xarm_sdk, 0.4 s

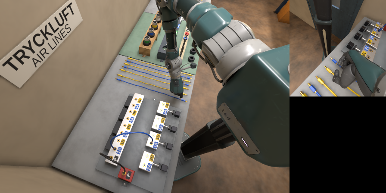R -27 -318 60, -44 -7 -89, 37 89 -25, 7, tips 18 31 106, 18 63 108, 6 43 74, -10 40 66, -21 39 60. Base. Camera 366 25 821, -18 -45 -88, -94 35 2
arm.set_servo_cartesian([-27.0, -318.1, 60.5, -164.1, -21.7, 151.2])
arm.set_gripper_position(60)
arm.move_thumb(17.5, 31.4, 106.3)
arm.move_index(17.7, 63.3, 107.7)
arm.move_middle(6.5, 43.1, 74.5)
arm.move_ring(-9.7, 40.2, 66.4)
arm.move_little(-21.2, 39.2, 59.9)
base.move(0.0, 0.0, 0.0)

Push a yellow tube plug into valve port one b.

arm.set_servo_cartesian([-36.1, -326.4, 36.1, -169.6, -22.3, 144.3])
arm.set_gripper_position(59)
arm.move_thumb(17.6, 30.7, 106.4)
arm.move_index(17.6, 63.8, 108.0)
arm.move_middle(6.5, 43.2, 74.7)
arm.move_ring(-9.7, 39.8, 66.7)
arm.move_little(-21.1, 39.2, 59.3)
base.move(0.0, -0.2, 0.0)
